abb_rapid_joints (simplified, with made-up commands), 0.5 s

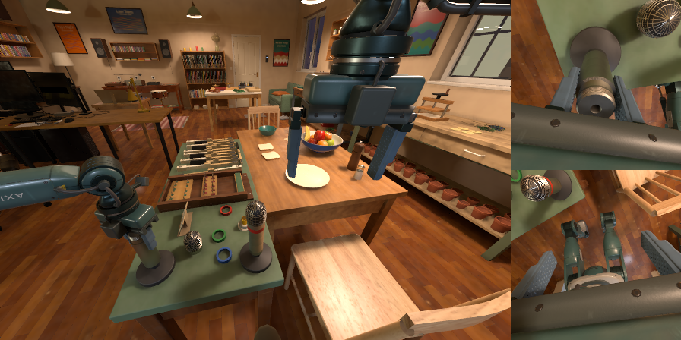R joints 137 32 -97 104 -47 97 -107, 338 -98 375, 0 0 -100, 0 -100 0, 110. L joints 116 71 -120 122 -86 80 -141, 372 306 119, 1 0 -100, -16 -99 0, 41. Torso joints 356. Base. Camera 118 4 506, 85 5 -53, 6 -100 0
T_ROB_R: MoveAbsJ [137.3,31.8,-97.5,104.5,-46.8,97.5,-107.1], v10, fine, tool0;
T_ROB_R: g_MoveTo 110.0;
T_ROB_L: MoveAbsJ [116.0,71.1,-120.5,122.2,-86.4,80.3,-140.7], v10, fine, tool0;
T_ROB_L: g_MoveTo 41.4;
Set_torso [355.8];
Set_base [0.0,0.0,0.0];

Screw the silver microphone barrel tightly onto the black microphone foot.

T_ROB_R: MoveAbsJ [137.4,31.8,-97.4,104.4,-46.7,97.6,-107.2], v10, fine, tool0;
T_ROB_L: MoveAbsJ [116.1,71.1,-120.5,122.3,-86.1,80.6,-140.8], v10, fine, tool0;
T_ROB_L: g_MoveTo 54.3;
Set_base [-0.2,0.1,0.0];
